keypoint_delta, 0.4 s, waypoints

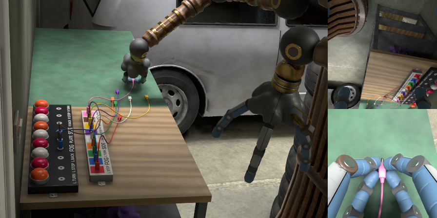R -61 854 2200, -7 73 68, 76 49 -44, 17, tips 0 -17 180, 16 0 179, 2 20 180, -20 -2 180. L 286 562 1052, -9 98 19, -35 15 -93, 195, tips 0 110 179, 110 0 179, 0 -110 179, -110 0 179. Base. Camera 885, 4 42 91, 100 -10 0

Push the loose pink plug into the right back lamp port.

R494409497517535463495517472t500499499i502500500m497496498r505504498 L500500500 B500500500
